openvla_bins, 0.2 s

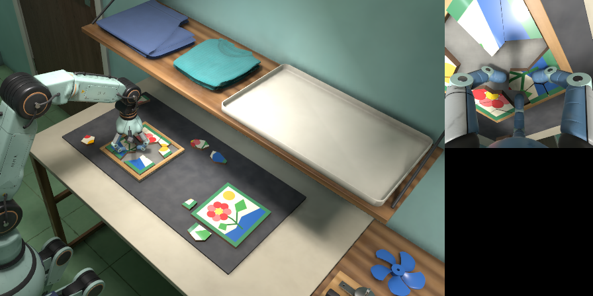R -335 -5 1633, -8 72 69, -94 -28 18, 46, tips 0 -31 133, 28 16 134, -26 16 133. Base. Camera 1178, 7 -72 -69

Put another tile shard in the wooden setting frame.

129 125 124 128 128 128 96 128 128 128 127 127 127 128 128 128 128 128 128
